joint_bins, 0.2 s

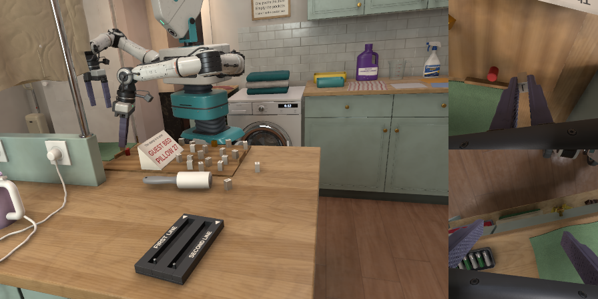R joints -18 122 24 116 -61 80 -145, 374 -343 174, 0 0 -100, 0 100 0, 128. L joints 98 24 -98 88 93 -71 16, 536 40 80, 17 -19 -97, 75 67 0, 15. Torso joints 393. Base. Camera 1181 1081 433, -72 -60 -34, -61 79 -8

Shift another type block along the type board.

128 128 128 128 129 129 128 255 144 138 134 138 138 114 140 0 127 128 128 128
